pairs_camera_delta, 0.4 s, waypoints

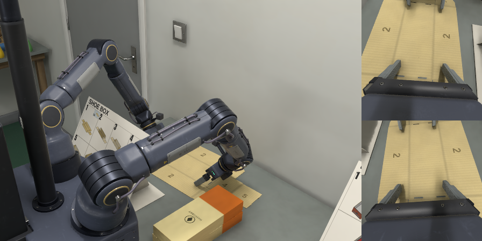R 103 216 1510, -49 45 75, 67 -36 65, 110. L -72 139 1643, 47 88 1, -67 36 -65, 110. Base. Camera 947, 1 -87 -49

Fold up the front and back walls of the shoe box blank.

R: position x=-1 y=-5 z=+2 rotation rx=+0.0 ry=-0.2 rz=+0.0 grip=+1 | L: position x=+2 y=+0 z=-2 rotation rx=-0.1 ry=-0.2 rz=-0.1 grip=+1 | base forward=+0 left=+0 turn_left=+0.0
